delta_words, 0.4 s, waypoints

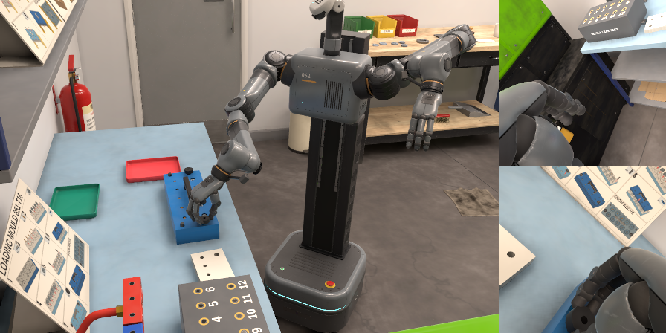R -131 852 1288, -1 100 -1, -91 -1 -42, 22, tips 13 27 123, 25 64 124, 6 67 124, -14 43 57. L 504 598 1350, 0 100 1, 39 -1 92, 96, tips 17 13 122, 29 -106 123, 6 -107 125, -18 -107 121. Base. Camera 928, 0 46 89, 100 -1 0

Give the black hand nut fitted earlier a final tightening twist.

R left 1 close 22t515536484i498483493m500483493r500499500 L left 1 away 1 B500500500
